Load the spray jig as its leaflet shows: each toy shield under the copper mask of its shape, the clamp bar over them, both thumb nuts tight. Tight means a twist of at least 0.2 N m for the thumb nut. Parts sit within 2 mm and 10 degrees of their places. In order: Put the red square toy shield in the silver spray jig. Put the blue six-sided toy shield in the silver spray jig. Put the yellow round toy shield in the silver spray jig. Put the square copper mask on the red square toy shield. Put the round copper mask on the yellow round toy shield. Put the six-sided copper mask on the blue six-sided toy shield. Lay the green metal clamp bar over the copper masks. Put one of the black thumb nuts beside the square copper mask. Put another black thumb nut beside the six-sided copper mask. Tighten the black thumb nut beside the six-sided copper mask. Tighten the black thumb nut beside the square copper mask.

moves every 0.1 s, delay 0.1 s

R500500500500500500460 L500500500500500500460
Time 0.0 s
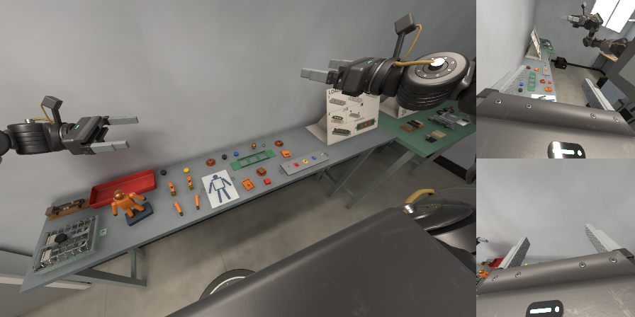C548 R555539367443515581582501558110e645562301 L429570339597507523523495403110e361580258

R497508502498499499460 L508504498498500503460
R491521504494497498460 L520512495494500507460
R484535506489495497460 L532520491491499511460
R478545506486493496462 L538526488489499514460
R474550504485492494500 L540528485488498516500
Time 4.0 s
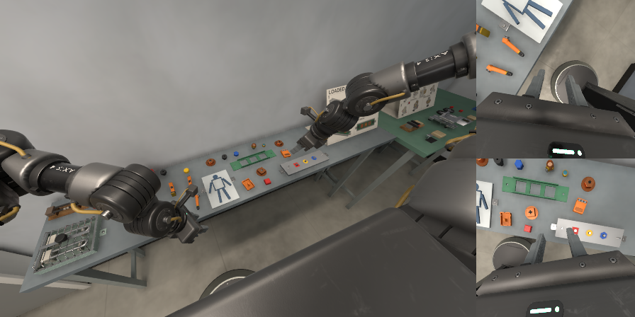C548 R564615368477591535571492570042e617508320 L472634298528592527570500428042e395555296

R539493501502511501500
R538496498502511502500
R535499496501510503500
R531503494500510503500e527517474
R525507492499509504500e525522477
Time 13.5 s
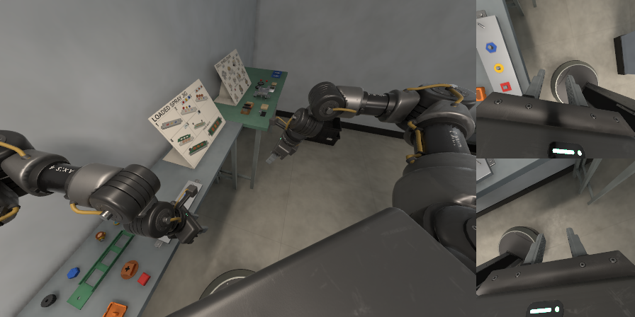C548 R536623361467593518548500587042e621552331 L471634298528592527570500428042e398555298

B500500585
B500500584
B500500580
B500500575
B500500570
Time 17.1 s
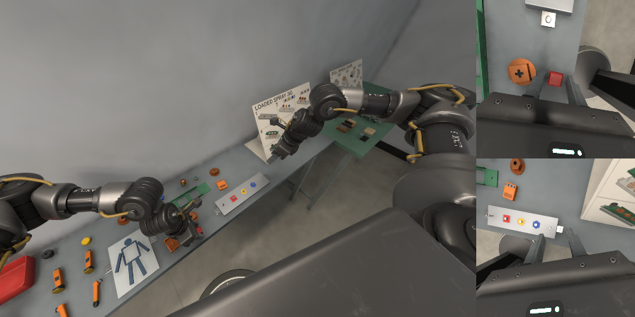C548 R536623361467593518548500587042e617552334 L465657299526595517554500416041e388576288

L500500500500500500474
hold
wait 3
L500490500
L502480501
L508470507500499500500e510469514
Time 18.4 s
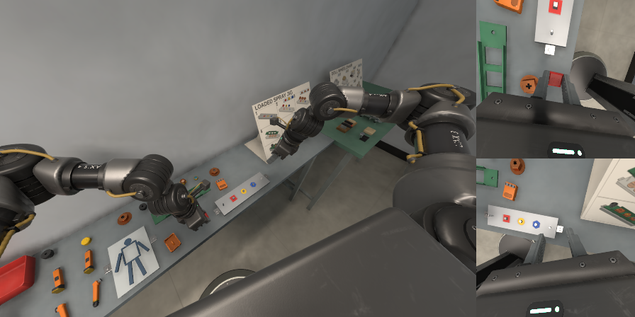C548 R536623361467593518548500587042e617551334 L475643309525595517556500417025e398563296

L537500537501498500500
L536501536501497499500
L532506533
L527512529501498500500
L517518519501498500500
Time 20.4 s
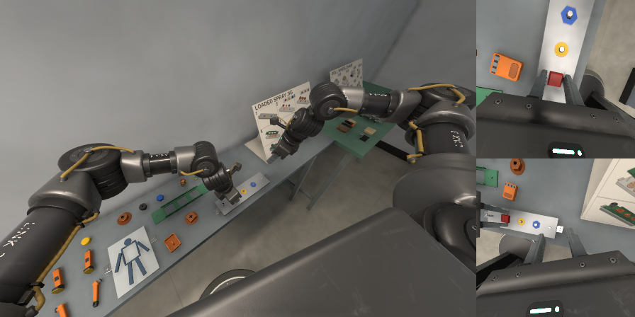C548 R536623361467593518548500587042e617551334 L498654332524595518562500421036e425570304

hold
hold
R489502497500499500500 L497488499501499500500
R477504494500498500500 L491478497501497500500
R462506491500497500500 L475474493501491500500
R452508489500496500500 L459480488501486500500
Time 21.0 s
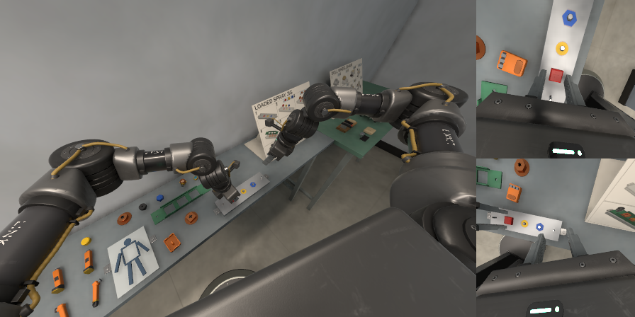C548 R530624359467593517547500588042e614552336 L496648332524595520564500423036e423568304

R446509487500496500500 L447488485501484499500
R444509486500497500500e446503524 L443496483501484499506e451494484
R444509486501497500500e444503520 L442500482502483500500e452495482
R445509487501497500500e443504518 L442500482502483500500e454498478
R445510487500497501500e443507513 L442500481501483500500e453500475
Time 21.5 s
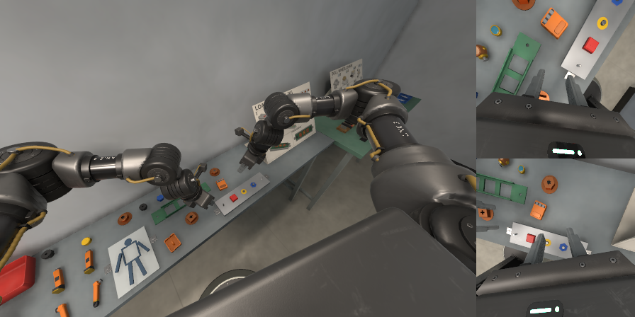C548 R503629353466593516541500591042e589554348 L469644324518594529583502445042e401564297

R445509487500497501500 L442500482501483500500e455499473
R445510486500497500500 L442500482501483500500e459496471
R445510486500497500500 L441500482502483500500
R445509487500497500500 L442500482502484500500
R444509487501497501500 L441500481501483500500
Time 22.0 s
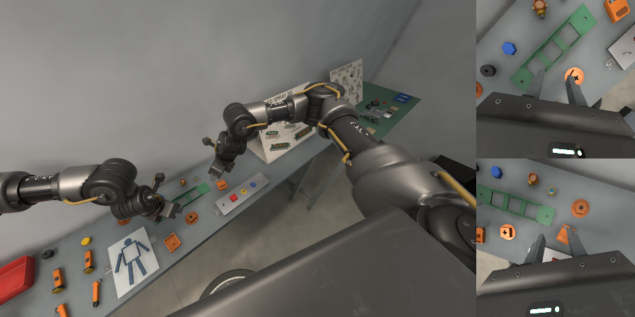C548 R475634347465593513537500593042e560558353 L439644315509593536596502472042e378563283

R444509486501496501500 L441500481501483500500
R445510486 L441500482502483500500
R446509487500497500500 L442500482502484500500
R446509487500497500500 L442499482502483500500e470495448
R445509487500496501500 L442500481501483500500e475494448
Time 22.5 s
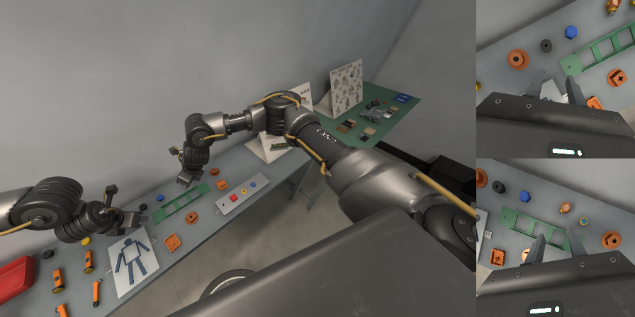C548 R447639340464593511531500595042e532562348 L410644306498592540600502501042e358563259

R445509487501497501500 L442500481501483500500e478494447
R448510488501497501500 L442500481502483500500
R454511489501497501500 L442499481502483500500
R465514492500497501500 L445500481502484500500
R477515495 L450502483502484500500
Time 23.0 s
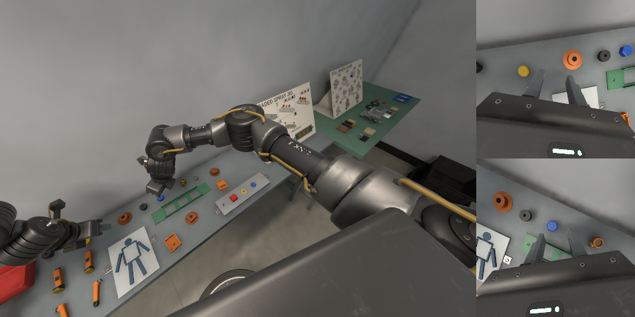C548 R421645334463592510526500597042e508566336 L380644296487591540595501530042e347561232

R489510499 L461507487501486500500
L474511492501489500500
L487509496
L495504499500498501500
hold
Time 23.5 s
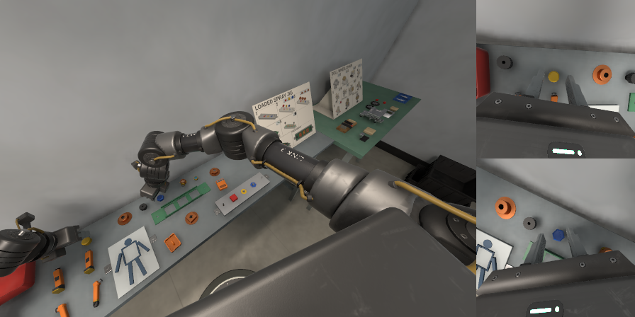C548 R417648333463592509525500597042e502568331 L365648291480590538588500547042e345562218

L501499500
hold
R503500496
R507500488500501499500
R508500487501502499500
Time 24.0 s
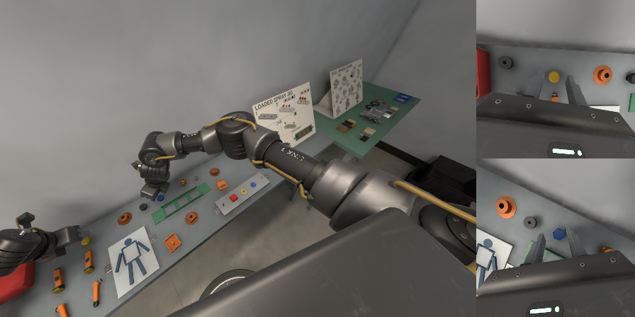C548 R418648332462592509525500597042e502568331 L365648291479590538588501547042e345562218

R505499492
R502500498
hold
hold
R497505506499499500500 L500500500
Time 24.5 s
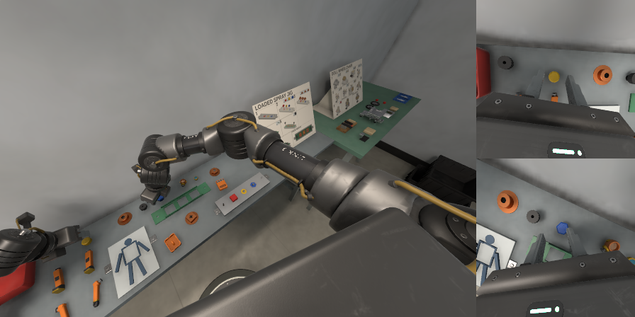C548 R419648329463592511526499596042e503568332 L365648291479590538588501547042e345562218

R494511512499498501500
R495516513499498501500
R496517509
R498515504500499500500
R500512501500499500460
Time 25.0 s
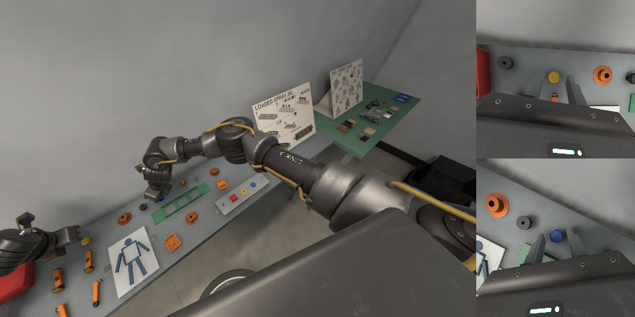C548 R417655334463592509524501597042e502572330 L365648291479590538588501547042e345562218

R500506500500500500460
R500502500500500500460
R500500500500500500469
hold
hold
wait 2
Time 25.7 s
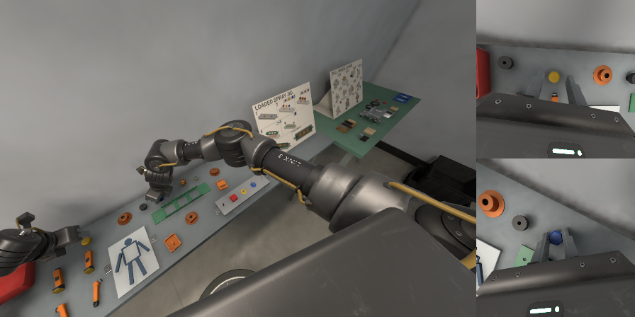C548 R417657334463592508524501597025e501574329 L365648291479590538588501547042e345562218

R501488500500501500500
R504476501500502500500
R515466503500505500500
R530467505500508500500
R544477508500509500500
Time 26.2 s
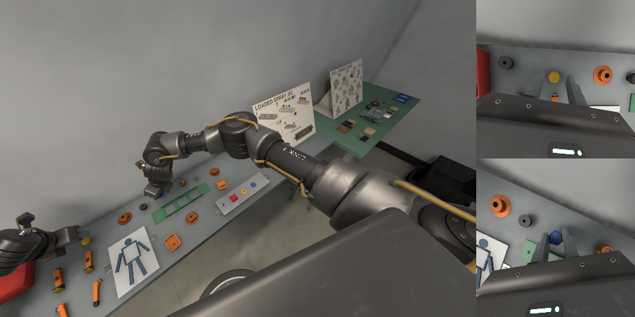C548 R421647335463592510528500596025e504569333 L365648291479590538588501547042e345562218

R553491509499509500500
R558498510499510500500
R559500509500510499500
R559501509500510499500
R558501509500510499500e547498516
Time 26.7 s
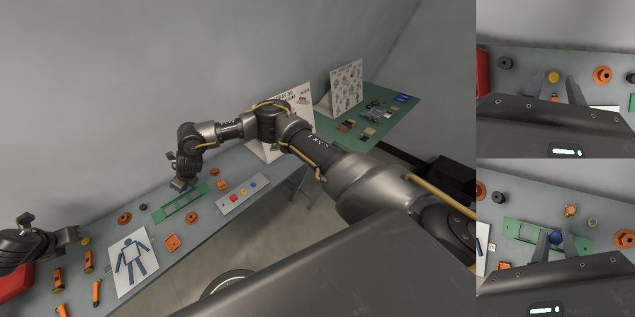C548 R448643339465592517544500590025e526567345 L365648291479590538588501547042e345562218

R559501509499510499500e549497514
R560501509499510499500e549496511
R559501509500510500500
R559500509500510500500
R559501509500510499500
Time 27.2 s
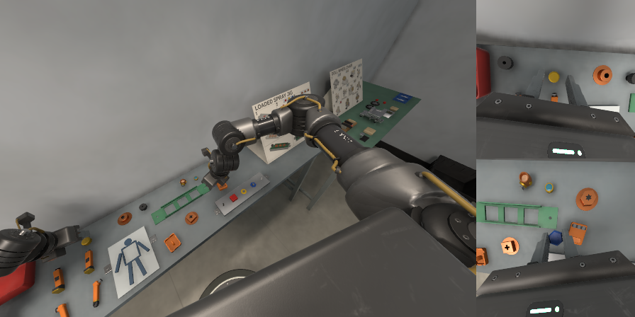C548 R477643343468592523559501581025e551566352 L365648291479590538588501547042e345562218

R558501509500509499500
R558501509500510499500
R558501509500510500500
R554505509500510500500
R548511507499509499500
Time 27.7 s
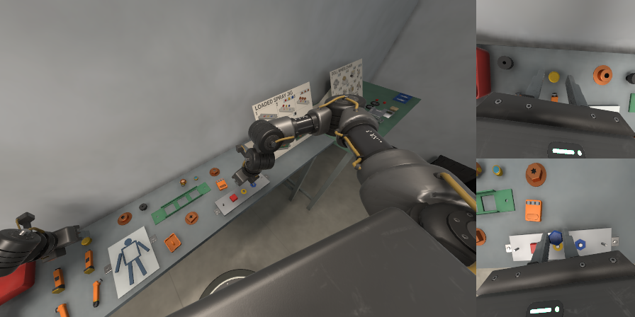C548 R507643348473592528572500569025e578566351 L365648291479590538588501547042e345562218

R533518505499508499500
R518521503500506500500e515509493
R507515501e505507496
hold
R500500500500501500500
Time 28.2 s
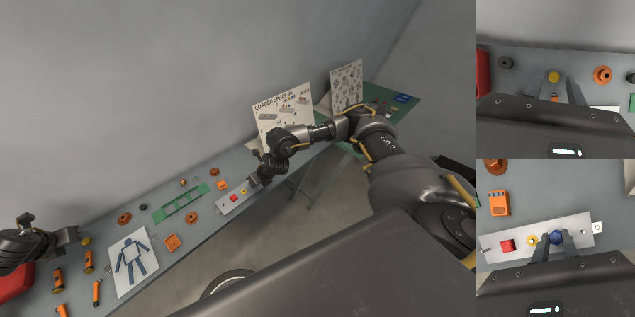C548 R519651350476592530579501562025e592569346 L365648291479590538588501547042e345562218

hold
R500500500500500500500
R500501500 L500504500
R500502501501500500500 L500512501501500500500
R500504501 L500517501
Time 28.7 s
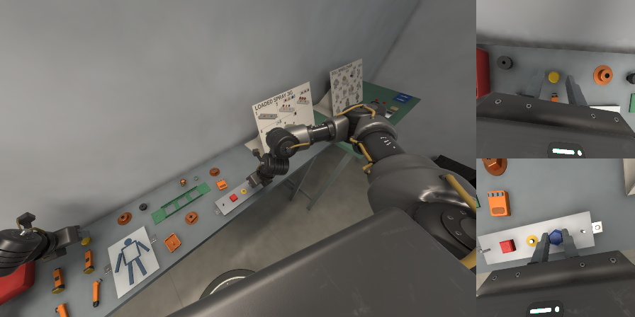C548 R519651350476592530579500561025e592570346 L365649291479590538588501547042e345562218

R500506500 L500518501
R500506500 L500515500
R500505500 L501512500
R500502500500501500511 L500506500500500499460
L500503500500500500460
